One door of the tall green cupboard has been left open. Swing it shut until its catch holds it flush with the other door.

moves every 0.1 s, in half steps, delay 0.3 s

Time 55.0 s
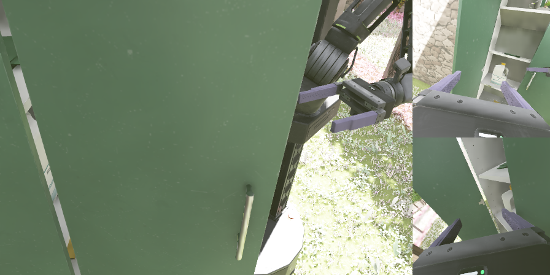C536 R450588453490529405403518516110e483549596 L562586397406510466466500594110e633526485

hold
R506500500502498499500 L500500494501500497500
R516500502506496500500 L499500481502500495500
R533498508513492499500 L498500458505498490500
R553498516518486497500 L498498434508496482500
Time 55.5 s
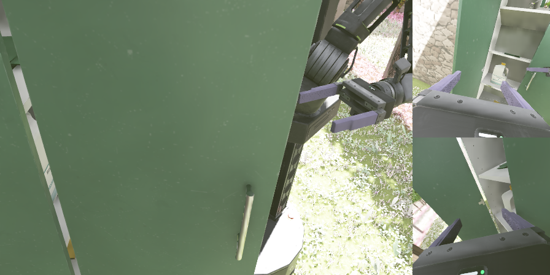C536 R451588453490529405403518516110e483549596 L562586397406510466466500594110e633526485

R564502526522480496500 L497496415510496477500
R565504541526478496500 L494496403511494474500
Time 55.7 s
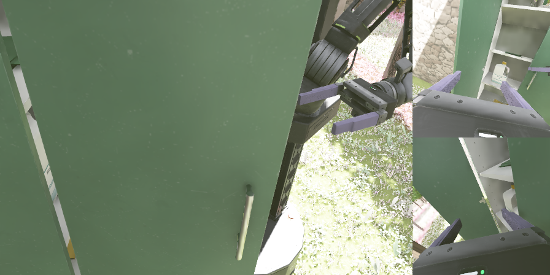C536 R453588454492532406403518515110e485547595 L562586394407513466466500594110e633526484

R560506556529478497500e568478497 L490496399512494471500
R553510565530476495500 L490496399512494470500
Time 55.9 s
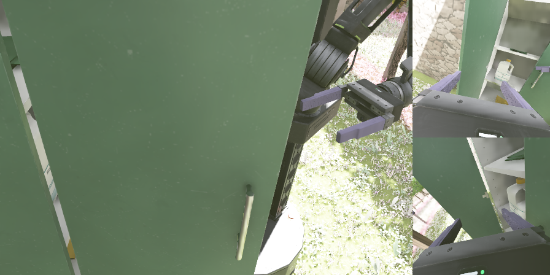C536 R459588456498540408402518510110e492541594 L561586386408521466465499594110e631524480

R542510569528478495500 L489496399512492470500
R531508569526480496500 L484496399512492471500
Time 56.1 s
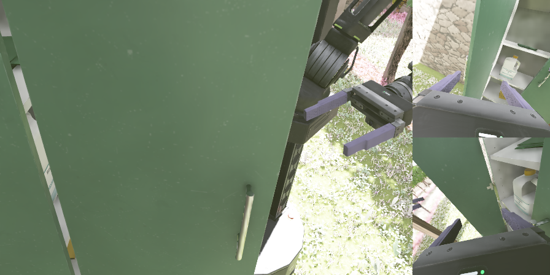C536 R466588461505549413402518504110e500536592 L561586375412532466463499593110e627522473

R523506558520484496500 L480496400512494471500
R513504538514488497500 L476496400512494470500
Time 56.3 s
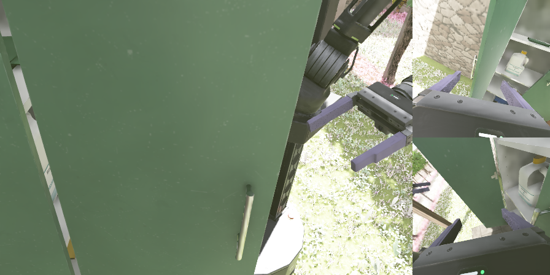C536 R472590469513558420402520498110e507535593 L559585364417544466462499592110e623520465

R505502519508492499500 L467496405510492470500
L457498412510492470500
